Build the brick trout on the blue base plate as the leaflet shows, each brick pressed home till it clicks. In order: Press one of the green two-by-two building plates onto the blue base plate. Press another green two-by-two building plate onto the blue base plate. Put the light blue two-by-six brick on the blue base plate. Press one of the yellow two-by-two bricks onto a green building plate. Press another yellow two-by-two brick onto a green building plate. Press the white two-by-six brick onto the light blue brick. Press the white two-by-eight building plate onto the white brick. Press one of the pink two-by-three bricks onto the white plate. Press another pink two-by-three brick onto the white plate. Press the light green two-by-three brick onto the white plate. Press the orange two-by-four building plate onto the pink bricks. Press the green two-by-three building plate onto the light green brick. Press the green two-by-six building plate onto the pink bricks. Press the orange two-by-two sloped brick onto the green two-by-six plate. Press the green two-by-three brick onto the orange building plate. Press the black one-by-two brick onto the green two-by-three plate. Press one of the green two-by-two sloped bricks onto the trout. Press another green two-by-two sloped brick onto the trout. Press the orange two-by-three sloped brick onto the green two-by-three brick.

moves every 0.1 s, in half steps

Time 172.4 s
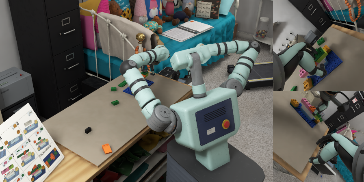C532 R571752693500600500419500559050t513508604i520571606m505570605e665707686 L518753700499600501579502439023t514486590i514436591m505464562e492704626

L495454495t500501500i500498500m500500501
L470462496500498498500i499494501m500500502
L438478502i499492501m500500502
L411498509500496500500i499496501
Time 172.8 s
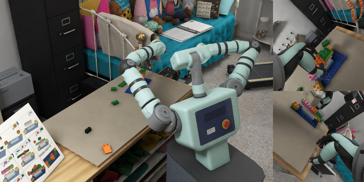C532 R572751693500600500419500559050t513508604i520571606m505570605e665707686 L512746700500600500580500440024t514485590i513434591m505464562e489703623

L393512513i500499500e455540491
L393526513500496500500i500501500e456546493
L404538510500496500500e458548494
L432550503
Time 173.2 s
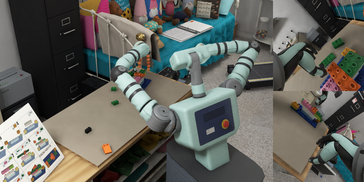C532 R571752693500600500419500559050t513508604i520571606m505570605e665707686 L491750704500600500582499442025t513486590i513433591m505464562e479711620

L461558500502498500500
L482550500
L492534498
L496516497
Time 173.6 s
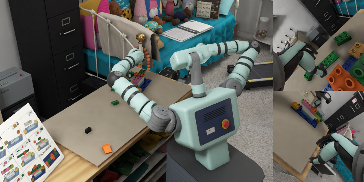C532 R572752693500600500419500559050t513508604i520571606m505570605e665707686 L483762704500600500582500443025t513486590i513434591m505464562e475718620

hold
hold
hold
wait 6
L502498498
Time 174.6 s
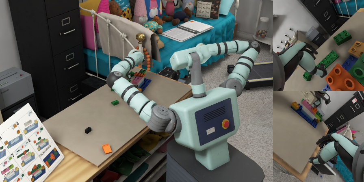C532 R572752693500600500419500559050t513508604i520571606m505570605e665707686 L483763704500600500582500443025t513486590i513434591m505464562e475718620

hold
hold
hold
L499510496500498502500
L497526495498496502500
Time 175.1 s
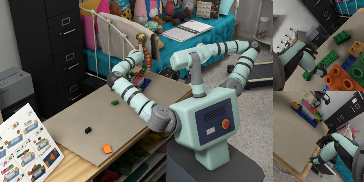C532 R572752693500600500419500559050t513508604i520571606m505570605e665707686 L483763705500600500582500443025t513486590i513434591m505464562e476718620

L497532495
L499532496
L500524498
L500516498
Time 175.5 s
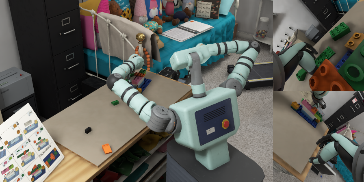C532 R572752693500600500419500559050t513508604i520571606m505570605e665707686 L483771704500600499583500445025t513486590i513434591m505464562e475722621

L501508496
L501504496
hold
hold
Lt500498500i500503500
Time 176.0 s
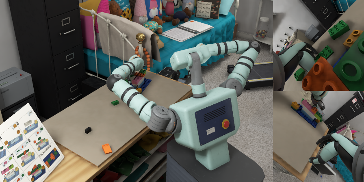C532 R572752693500600500419500559050t513508604i520571606m505570605e665707686 L483773704499600499583500445025t513486590i513434591m505464562e475722621

Lt501493500i501508500
Lt501493501i501505501
Lt500497500i501504500m500500499
Lt500493498i501508498m500500497
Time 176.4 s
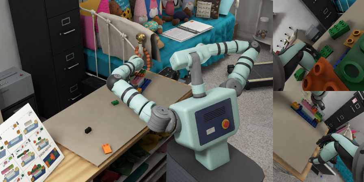C532 R572752693500600500419500559050t513508604i520571606m505570605e665707686 L483773704499600499583500445018t514481591i514438591m505464562e475722621

Lt501488495i502514494
Lt501487496i502514495m500500497
Lt502486495i503515495m500500497
hold
L500500498m500500497
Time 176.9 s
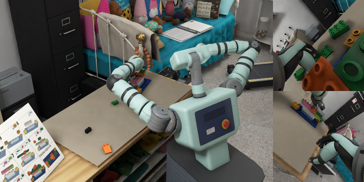C532 R572752693500600500419500559050t513508604i520571606m505570605e665707686 L483773704500600499583500445015t515479590i515440591m505463557e475722621

Li502515494
Lm500500497
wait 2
L500496498m500499498
L502488498
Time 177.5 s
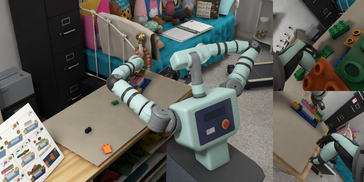C532 R572752693500600500419500559050t513508604i520571606m505570605e665707686 L483773704500600499583500445015t514479590i515440591m505463554e475723621

L503472496
L504456493
L509442484
L513432476500502500500
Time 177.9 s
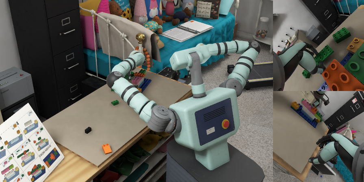C532 R572752693500600500419500559050t513508604i520571606m505570605e665707686 L484763702500600499583500444016t515480591i515440591m505462553e475718620

L521426467
L527428456500502500500
L536442444500504500500
L541458435
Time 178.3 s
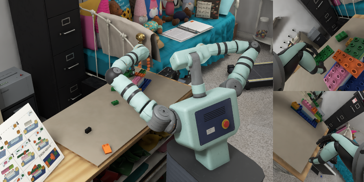C532 R572752693500600500419500559050t513508604i520571606m505570605e665707686 L490750694499600500582501442016t515480591i515440591m505462553e474709613

L539478436498502500500
L533496445498502500500
L521508465
L512514482
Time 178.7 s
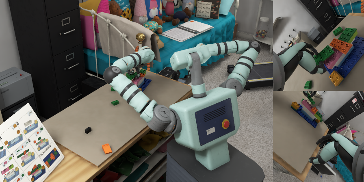C532 R572752693500600500419500559050t513508604i520571606m505570605e665707686 L497749683499600500581501441016t515480591i515440591m505462553e473704607

Lt501485493
hold
hold
L501498496
hold
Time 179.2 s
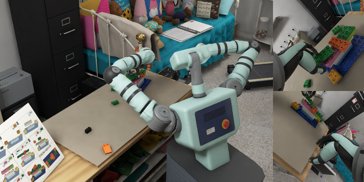C532 R572752693500600500419500559050t513508604i520571606m505570605e665707686 L497750682499600499581500441016t515480591i515440591m505462553e473704607

hold
hold
L502498498503494496500
L504500499504486493500
L506502499504482493500
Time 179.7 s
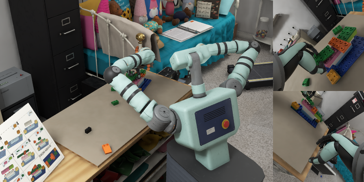C532 R572752693500600500419500559050t513508604i520571606m505570605e665707686 L498751682502600501584499446016t515480591i515440591m505462553e473704607

L506502501504482493500
L506500501505482493500
L506500499505484495500
L505500497503490496500
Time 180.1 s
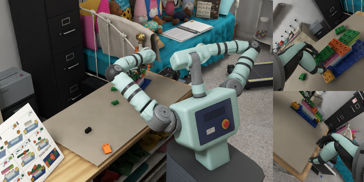C532 R572752693500600500419500559050t513508604i520571606m505570605e665707686 L499752683507600505590496457016t515480591i515440591m505462553e475702609

hold
L500504498
L502512498
L502512498
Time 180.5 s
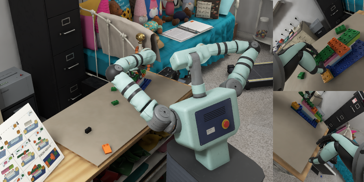C532 R572752693500600500419500559050t513508604i520571606m505570605e665707686 L500753683507600505591495459016t515480591i515440591m505462553e476703609

L500506498
L498502500
L496502499
hold
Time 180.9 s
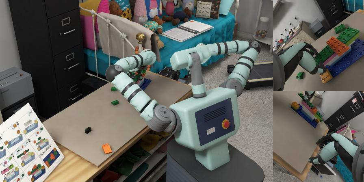C532 R572751693500600500419500559050t513508604i520571606m505570605e665707686 L500754683507600505591495459016t515480591i515441591m505462553e475703610

L498502498
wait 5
L500498498t500492498i500507498
L500496498t500500501i500501500
Lt500501500i500499500
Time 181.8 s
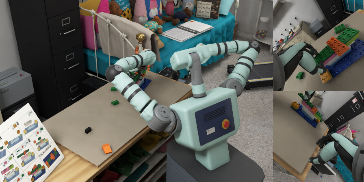C532 R572752693500600500419500559050t513508604i520571606m505570605e665707686 L500754684507600505591495459016t514480591i514441591m505462553e475703610

L499494496t500502500i500498500
L499484496t500503500i500497500
L501474496t500503500i500497500
L508476500500500502500t498506500i499495500m500501504
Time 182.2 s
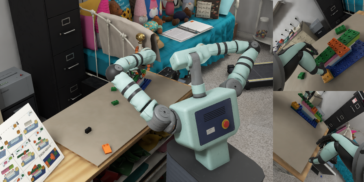C532 R572752693500600500419500559050t513508604i520571606m505570605e665707686 L500752683507600505591495459021t514483591i514438591m505462553e476702609

L518484502497500504500m500501506
L534492505494500509500i499497500m500502506
L544500507493500513500i499498500m500500505
L530508504495500507500t500501500m500500504
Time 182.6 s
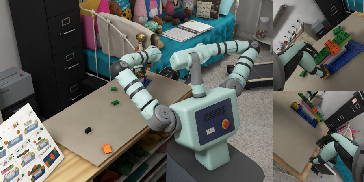C532 R572752693500600500419500559050t513508604i520571606m505570605e665707686 L506750685501600501591500459027t513488591i513434591m505464559e483698614

L511516498498500502500m500499503
L499522496
L498526498
L500528498
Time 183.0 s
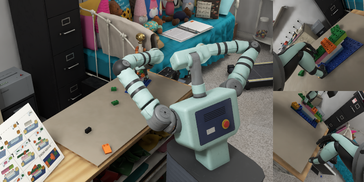C532 R572751693500600500419500559050t513508604i520571606m505570605e665707686 L507753685500600501591500459028t513489591i513434589m505463562e484699616

L500530498i499499503
L498526498
Li499500506
hold
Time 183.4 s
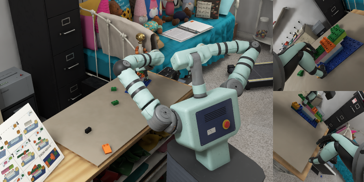C532 R572752692500600500419500559050t513508604i520571606m505570605e665707686 L508755685498600502591503459028t513489591i514433587m505463562e484700616

Li499499508
L500524498
hold
L500522498t500501500i498496508
L500500498
L500478498i498495508
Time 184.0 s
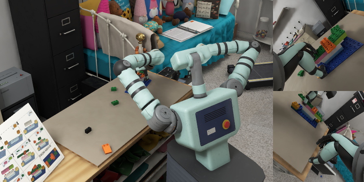C532 R572752693500600500419500559050t513508604i520571606m505570605e665707686 L508754685498600502591502459029t513489591i513433591m505463562e484699616

L498466498
L499458496i499496502
L501458494i500500498
L501466494i501502496
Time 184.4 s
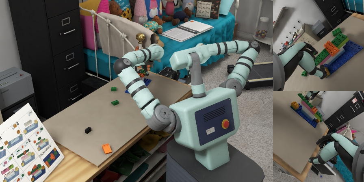C532 R571752693500600500419500559050t513508604i520571606m505570605e665707686 L507747685500600500591500459031t513490591i512428597m505463562e485696614

L499480496i501503495
hold
hold
hold
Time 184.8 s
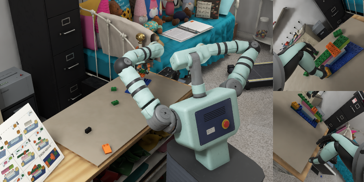C532 R572752693500600500419500559050t513508604i520571606m505570605e665707686 L507744685500600500591500459030t513490591i513432591m505463562e486695613

B500500501
L500498498 B497498510
B492494525
B487490540
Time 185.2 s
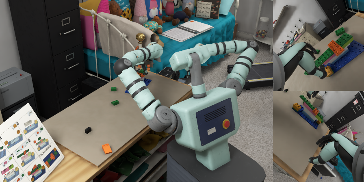C532 R569752692500600500417500556050t513508604i520571606m505570605e663707687 L505745681501600500593499462030t513490591i513432591m505463562e486695608

B484487553
B482485562
B481484564
B481485561
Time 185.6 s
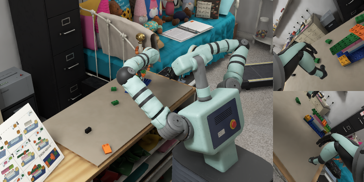C532 R558751682500600500409500540050t513508604i520571606m505570605e650707695 L497744660500600500598500479030t513490591i513432591m505463562e491695585

B484487553
B488490540
B493494524
hold
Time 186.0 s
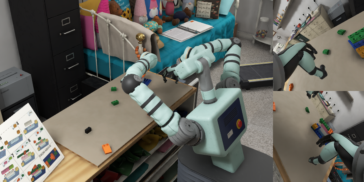C532 R551751674500600500404500529050t513508604i520571606m505570605e641707699 L493744645500600500600500492030t513490591i513432591m505463562e496695570

hold
hold
hold
hold
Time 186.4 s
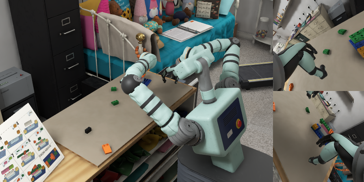C532 R550752674500600500404500528050t513508604i520571606m505570605e641707699 L493744645500600500600500492030t513490591i513432591m505463562e496695570

hold
hold
hold
Li500499501
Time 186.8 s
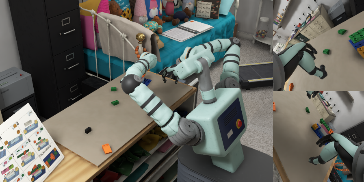C532 R551752674500600500404500529050t513508604i520571606m505570605e641707699 L493744645500600500600500492030t513490591i513432591m505463562e496695570

Lt501503505i499496506
Lt503509511i499489512
Lt501515512i500483511
Lt498517507i501486506
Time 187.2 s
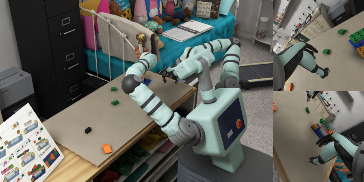C532 R551752674500600500404500529050t513508604i520571606m505570605e641707699 L493744645500600500600500492049t515501603i512416604m505463562e496695570

Lt499512503i501494502
Li501497500
Lt500502500
Lt499501500
